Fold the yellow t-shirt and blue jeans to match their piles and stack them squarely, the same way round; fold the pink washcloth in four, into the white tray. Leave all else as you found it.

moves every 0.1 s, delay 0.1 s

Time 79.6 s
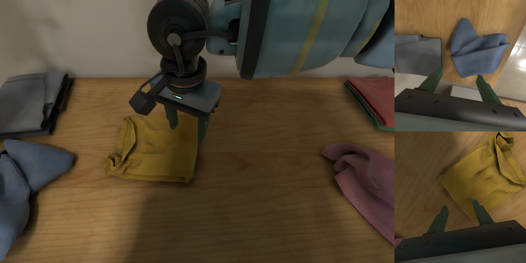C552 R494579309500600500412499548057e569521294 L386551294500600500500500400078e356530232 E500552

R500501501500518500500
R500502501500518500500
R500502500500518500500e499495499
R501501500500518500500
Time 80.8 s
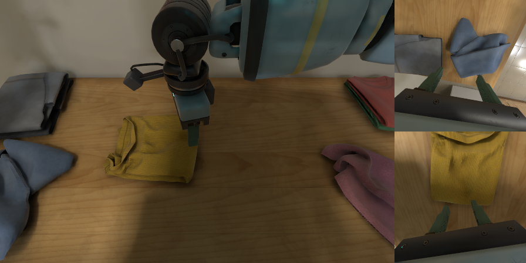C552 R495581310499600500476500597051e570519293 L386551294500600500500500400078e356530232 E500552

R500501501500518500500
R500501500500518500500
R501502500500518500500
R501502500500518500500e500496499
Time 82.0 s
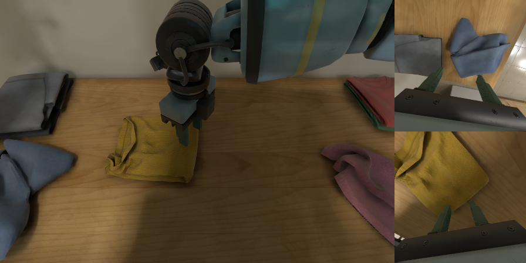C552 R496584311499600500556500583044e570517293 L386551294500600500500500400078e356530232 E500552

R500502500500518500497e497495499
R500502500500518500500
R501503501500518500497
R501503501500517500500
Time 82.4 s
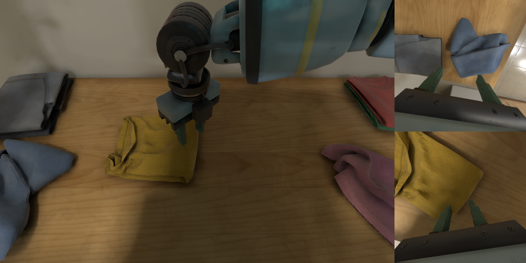C552 R496585311499600500577500564040e569516292 L386551294500600500500500400078e356530232 E500552

R501503501500518500500
R500503500500518500500
R500503500500518500500
R500502501500518500497
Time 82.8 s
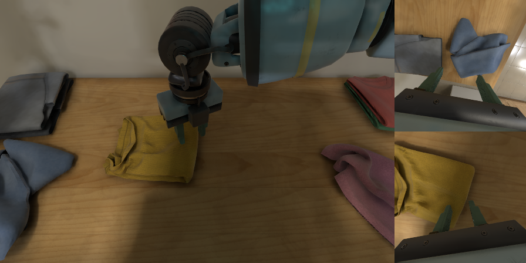C552 R496586311499600500591501541040e569515292 L386551294500600500500500400078e356530232 E500552

R501502501500518500500
R501503500500517500500
R501503500500517500500
R500503501500518500500
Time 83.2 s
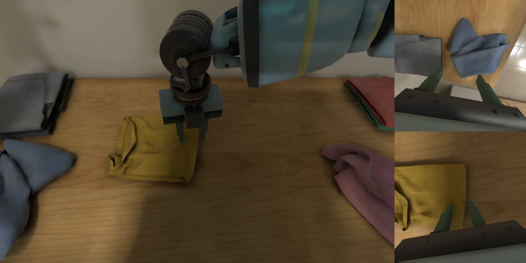C552 R496587311499600500599501515037e569515292 L386551294500600500500500400078e356530232 E500552

R500503501500517500500e497496499
R500502500500510500500
hold
hold
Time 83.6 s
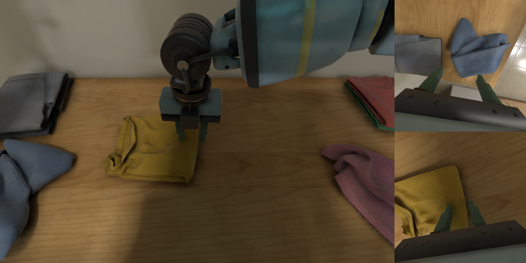C552 R496588311499600500600501495037e568514292 L386551294500600500500500400078e356530232 E500552

hold
R500503500500500500500
R500506500
R500509499500501501500
R500510499500501502500
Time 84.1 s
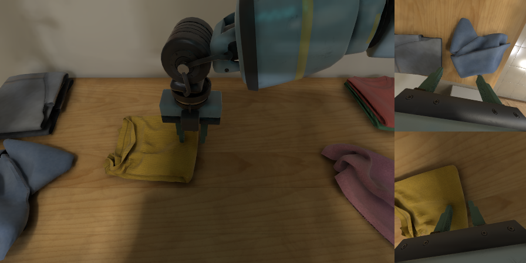C552 R496590311499600500600501495037e568514292 L386551294500600500500500400078e356530232 E500552

R501510500
R501510500500500502500
R500510500500501502500
R500510500500501502500
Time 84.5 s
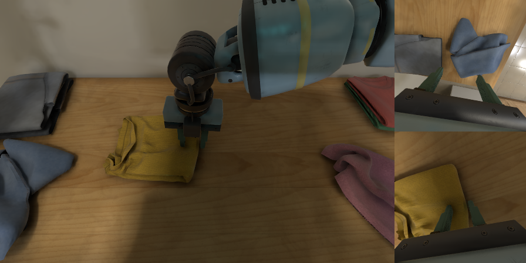C552 R496594311496600500600504494037e569517293 L386551294500600500500500400078e356530232 E500552

R500509499
R500507499
R500505500500500500500
hold
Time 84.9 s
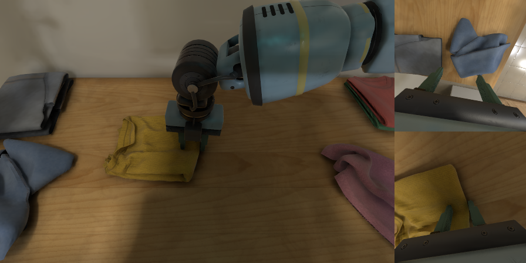C552 R496597311494600501600506494037e570519293 L386551294500600500500500400078e356530232 E500552

hold
hold
R499504499500500499497
R497504500
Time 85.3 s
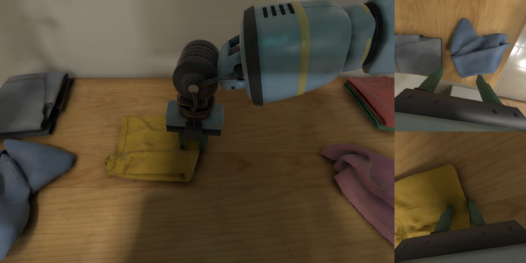C552 R496597311494600501600506494037e571519293 L386551294500600500500500400078e356530232 E500552

R496504500500500499497
R496504500
R497504500499500499497
R497504500
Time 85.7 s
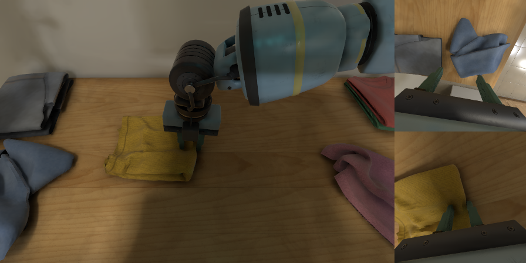C552 R495597311494600501600506494028e569519293 L386551294500600500500500400078e356530232 E500552

R497504500500500499497
R497504499
R498504499500500499497
hold
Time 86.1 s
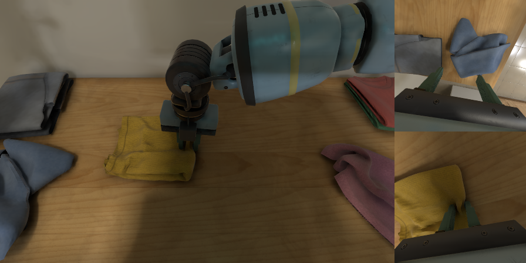C552 R494597311494600501600506494022e568519293 L386551294500600500500500400078e356530232 E500552

R500504499499500499497
hold
R500504500500500499497
hold
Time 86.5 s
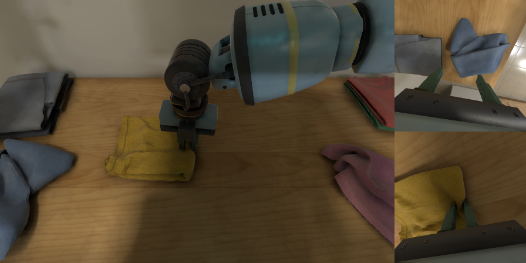C552 R493597311494600501600506493017e568519293 L386551294500600500500500400078e356530232 E500552

R501504499499500499497
hold
R501504499500500499497
hold
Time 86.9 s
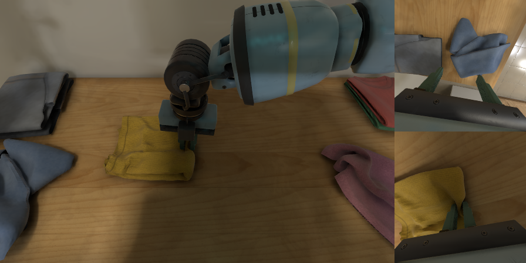C552 R493597311494600501600506493012e568519293 L386551294500600500500500400078e356530232 E500552

hold
R502504500499500499497
hold
R501504499500500499497
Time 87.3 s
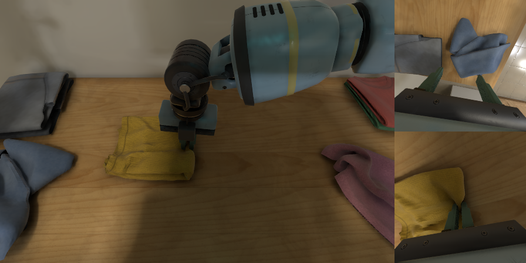C552 R493597312494600501600506493009e568519293 L386551294500600500500500400078e356530232 E500552

hold
hold
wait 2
R501504500499499499507
hold
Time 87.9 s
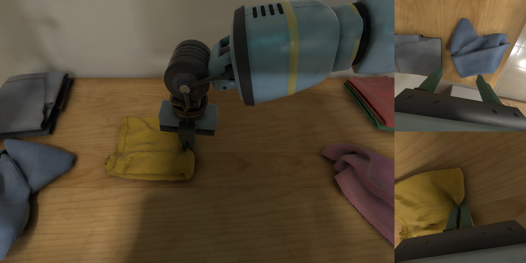C552 R493597311494600501600506493005e568519293 L386551294500600500500500400078e356530232 E500552

R501504499
hold
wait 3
R498497499
R495490500
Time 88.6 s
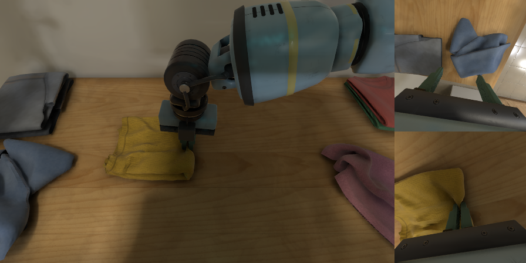C552 R493597311494600501600506494005e568519293 L386551294500600500500500400078e356530232 E500552

R492484500500500498500
R490481500500500498500
R490479500500500498500
R490479501
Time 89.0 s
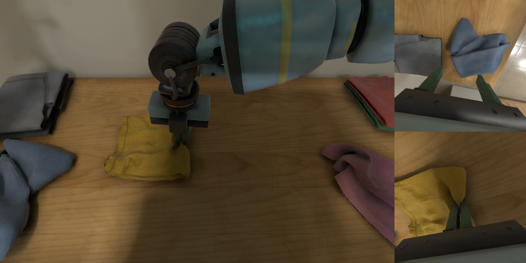C552 R490590311497600501600503494005e564516293 L386551294500600500500500400078e356530232 E500552

R490477500500500499500
R489477500500500498500
R488475500e486487495
R487474501e487486494
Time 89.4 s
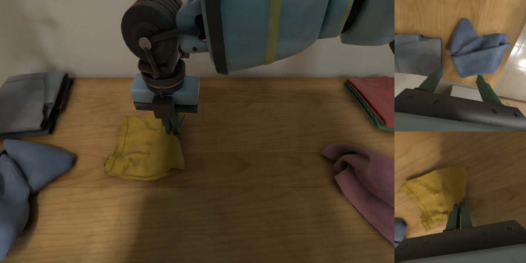C552 R485580311499600501600501494005e559512291 L386551294500600500500500400078e356530232 E500552

R486473501
R485473500
R486472501
R488470501
